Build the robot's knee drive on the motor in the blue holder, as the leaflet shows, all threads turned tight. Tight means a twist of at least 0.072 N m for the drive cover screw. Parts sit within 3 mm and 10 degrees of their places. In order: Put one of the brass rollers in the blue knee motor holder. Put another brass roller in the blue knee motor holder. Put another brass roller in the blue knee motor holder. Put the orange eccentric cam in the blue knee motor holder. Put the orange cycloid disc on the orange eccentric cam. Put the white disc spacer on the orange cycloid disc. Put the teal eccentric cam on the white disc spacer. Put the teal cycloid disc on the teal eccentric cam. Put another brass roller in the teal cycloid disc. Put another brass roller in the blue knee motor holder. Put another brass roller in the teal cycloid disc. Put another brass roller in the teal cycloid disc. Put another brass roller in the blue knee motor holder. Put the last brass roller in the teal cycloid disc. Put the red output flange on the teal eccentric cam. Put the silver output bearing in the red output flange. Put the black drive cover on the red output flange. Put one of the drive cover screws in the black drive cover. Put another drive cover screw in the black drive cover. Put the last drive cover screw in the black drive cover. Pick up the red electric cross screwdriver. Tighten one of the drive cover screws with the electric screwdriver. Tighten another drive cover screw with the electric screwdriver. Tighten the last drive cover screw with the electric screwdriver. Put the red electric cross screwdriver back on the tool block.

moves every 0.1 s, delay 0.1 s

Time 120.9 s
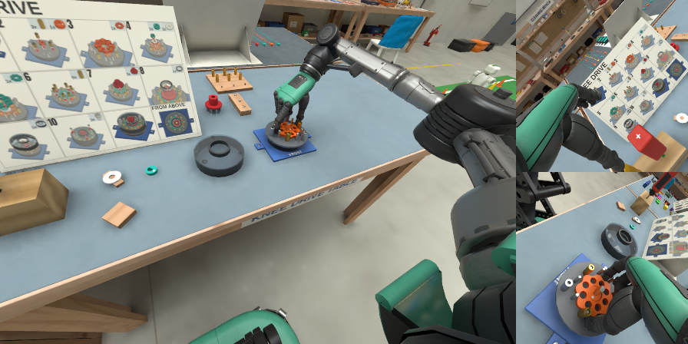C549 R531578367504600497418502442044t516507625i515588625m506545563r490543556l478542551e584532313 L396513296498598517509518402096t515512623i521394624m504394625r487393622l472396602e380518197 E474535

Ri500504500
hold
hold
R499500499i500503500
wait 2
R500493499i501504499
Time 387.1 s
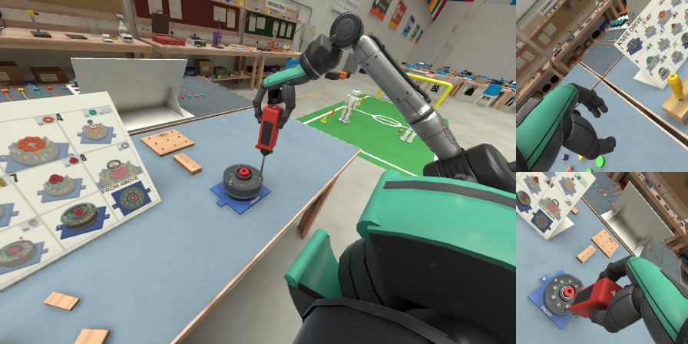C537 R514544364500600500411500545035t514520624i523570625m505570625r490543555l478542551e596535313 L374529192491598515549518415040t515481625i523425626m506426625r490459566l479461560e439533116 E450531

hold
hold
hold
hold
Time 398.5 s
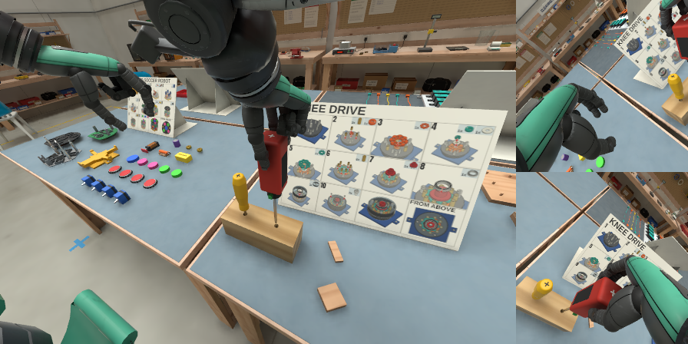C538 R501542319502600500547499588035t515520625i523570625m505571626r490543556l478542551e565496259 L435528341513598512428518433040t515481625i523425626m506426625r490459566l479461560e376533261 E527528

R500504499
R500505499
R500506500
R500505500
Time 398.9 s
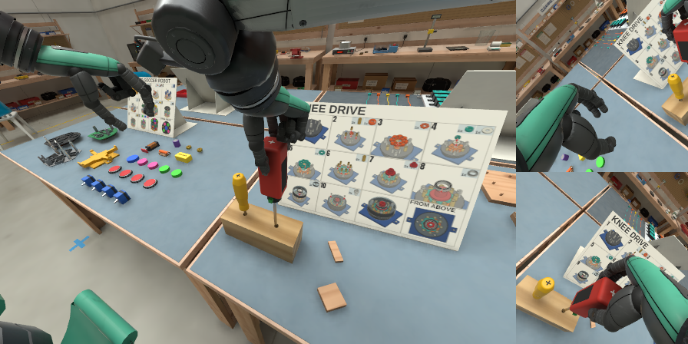C538 R501545319502600500547499588035t515520625i523570625m505571626r490543556l478542551e566498259 L435528341513598512428518433040t515481625i523425626m506426625r490459566l479461560e376533261 E527528

R500503499
hold
hold
hold
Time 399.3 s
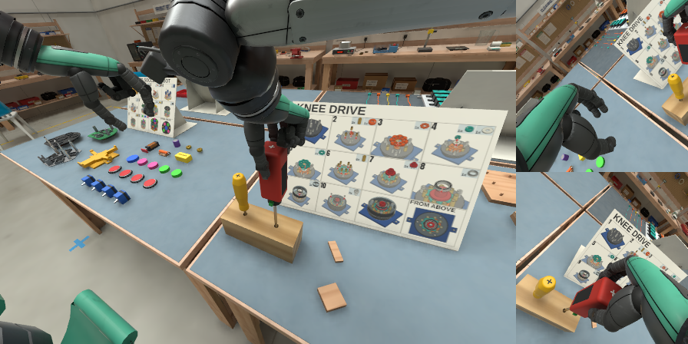C538 R501546319502600500547499588035t515520625i523570625m505571626r490543556l478542551e566498259 L435528341513598512428518433040t515481625i523425626m506426625r490459566l479461560e376533261 E527528

R500509500
R500519500
R500524500
R500523499e500505503
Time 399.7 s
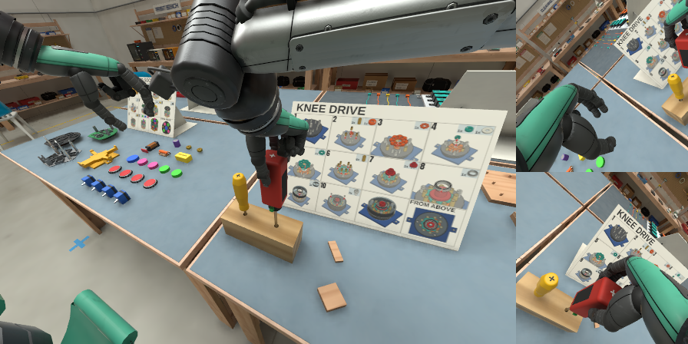C538 R501553319502600500547499588035t515520625i523570625m505571626r490543556l478542551e566501261 L435528341513598512428518433040t515481625i523425626m506426625r490459566l479461560e376533261 E527528

R500518499
R500512499t503531491i498484496m500483494
Rt501511498i499494499m500494498
R500501500t500499500i500501500m500501500
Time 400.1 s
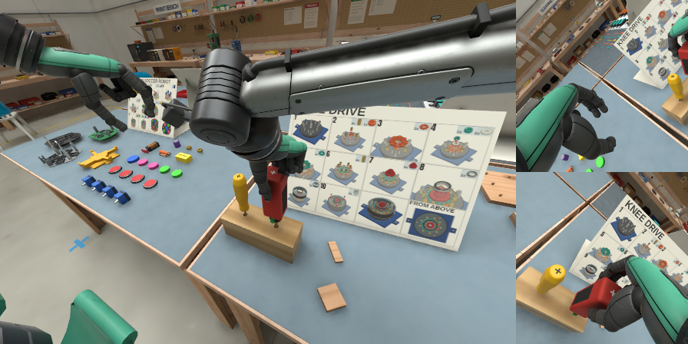C538 R501560319503600500547499588036t515519625i523571625m505571626r490543556l478542551e567503262 L435529341513598512428518433040t515481625i523425626m506426625r490459566l479461560e376533261 E527528

Ri501501500
Rt500499500i501502500m500502500
Rt500499500i500502500m500502500
Rt500495500i500506500m500505500r500499501l500499501
Rt500492499i500511500m500510499r500499502l501498504
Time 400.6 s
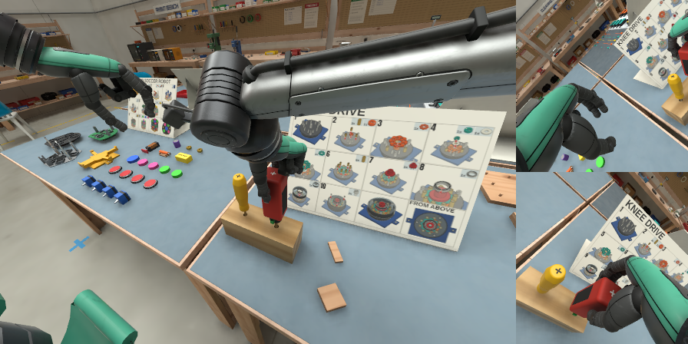C538 R501560319502600500547499588044t515516625i523575626m505575626r490543556l478542551e566503262 L435529341513598512428518433040t515481625i523425626m506426625r490459566l479461560e376533261 E527528

Ri500510500r500498506l500499503
Ri500505500r500499504l501498506
Rt500499500m501502500r500498506l500500503
Rm501500500r500499505l500500503
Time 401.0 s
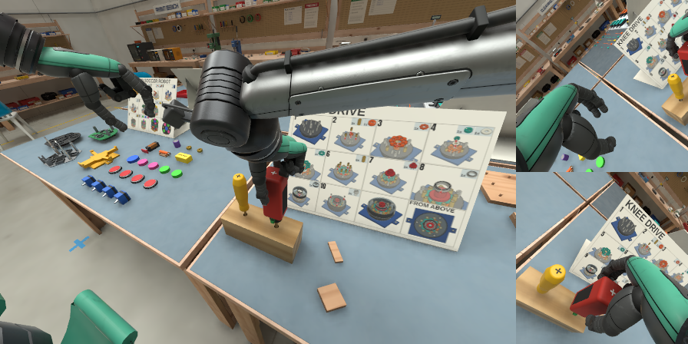C538 R501560319502600500547499588059t515509624i524584626m506584625r490541563l478540557e566503262 L435529341513598512428518433040t515481625i523425626m506426625r490459566l479461560e376533261 E527528

Rt500501500l500500502
hold
Rt500501500r500500501
Rl501500501
hold
R500498500l501499501
R500489500
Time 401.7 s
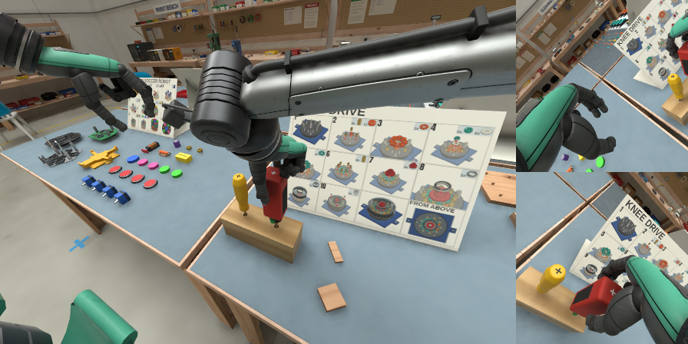C538 R501560319502600500547499588058t515510624i524584626m506583625r490540566l479540559e566503262 L435529341513598512428518433040t515481625i523425626m506426625r490459566l479461560e376533261 E527528

R500478499
R501470498500500499500
R500466495t500497500i500502500m500503500
R498469483t500492500i500508500m500508500
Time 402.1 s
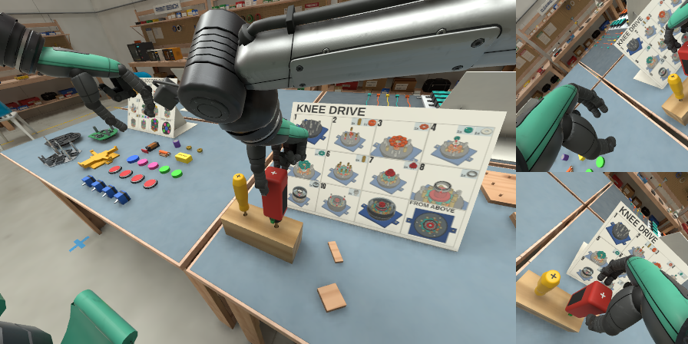C538 R502550318503600500547498588058t515510624i524584626m506583625r490540566l479539560e566499260 L435529341513598512428518433040t515481625i523425626m506426625r490459566l479461560e376533261 E527528

R497474472t500489500i500510500m500511500e502484489
R497482472i500508500m500508500e503486489
R498488479
R499494489
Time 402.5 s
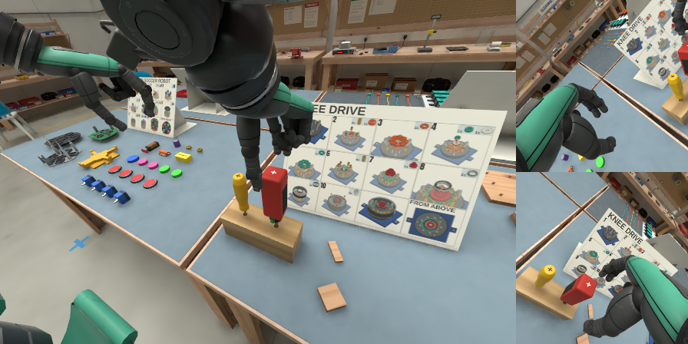C538 R500539307503600501547498588079t515500624i524594626m507594625r490540566l479539560e567493256 L435528341513598512428518433040t515481625i523425626m506426625r490459566l479461560e376533262 E527528

R499498496
hold
hold
E498500
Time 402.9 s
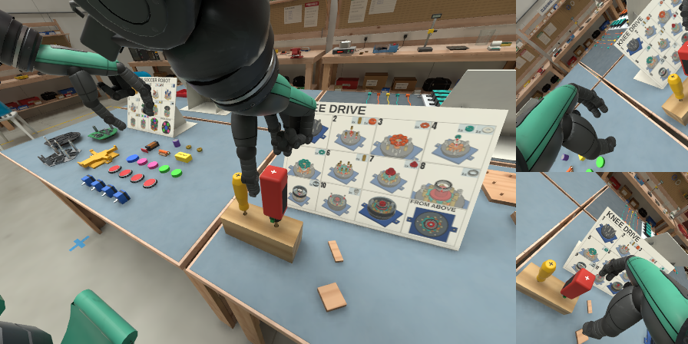C538 R500539306503600500547498588080t515499624i524594626m507594625r490540566l479539560e567493255 L435528341513598512428518433040t515481625i523425626m506426625r490459566l479461560e376533261 E527528

E482500
E454500
E419500
E390500
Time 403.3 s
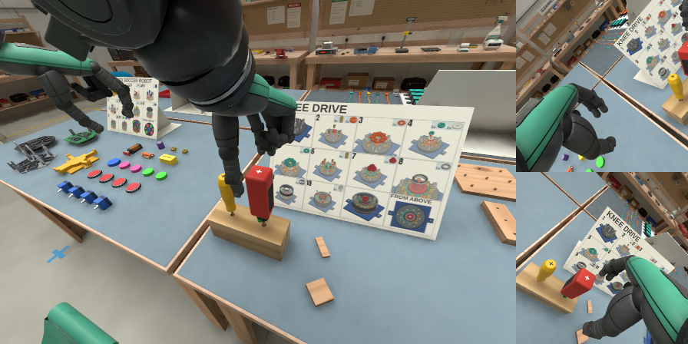C539 R488538305503600501533498594080t515499624i524594626m507594625r490540566l479539560e562492266 L418528330511598514440518422040t515481625i523425626m506426625r490459566l479461560e372532242 E518528

E373500
E372500
E386500
E415500
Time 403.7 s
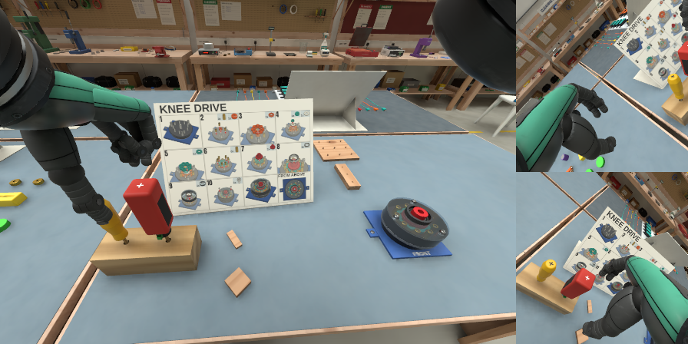C539 R450538289502600502481498598080t515499624i524594626m507594625r490540566l479539560e535492292 L378528275502598517487518402040t515481625i523425626m506426625r490459566l479461560e382532176 E488528

E450500
hold
hold
hold
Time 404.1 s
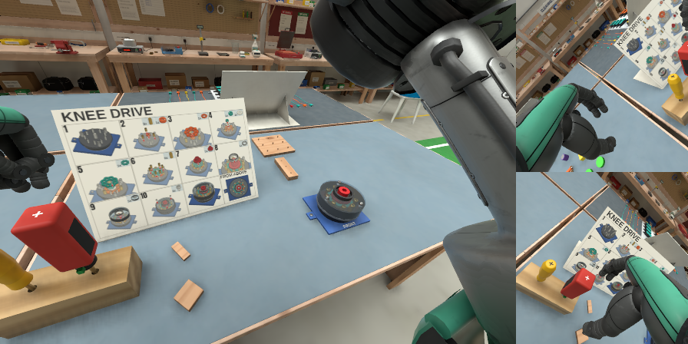C538 R441539280502600503464498593080t515499624i524594626m507594625r490540566l479539560e523493297 L372528254499598518504518402040t515481625i523425626m506426625r490459566l479461560e393533157 E478528

hold
hold
hold
hold
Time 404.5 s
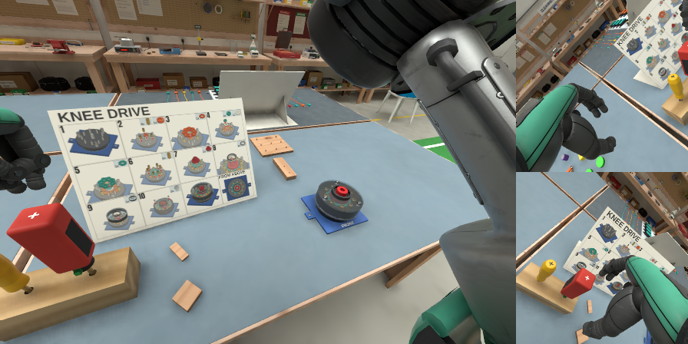C538 R441539280502600503464498593080t515499624i524594626m507594625r490540566l479539560e523493297 L372528254499598518504518402040t515481625i523425626m506426625r490459566l479461560e393533157 E478528

hold
hold
hold
hold
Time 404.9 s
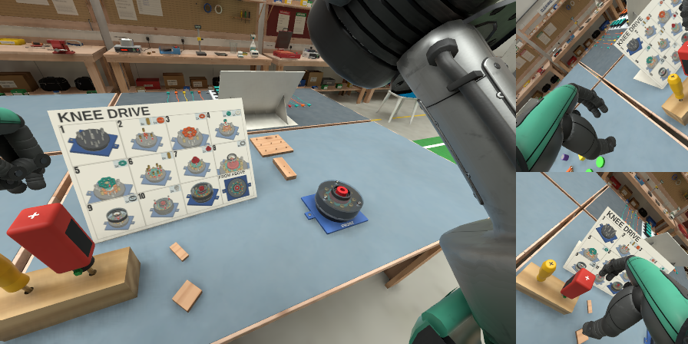C538 R441539280502600503464498593080t515499624i524594626m507594625r490540566l479539560e523493297 L372528254499598518504518402040t515481625i523425626m506426625r490459566l479461560e393533157 E478528

done
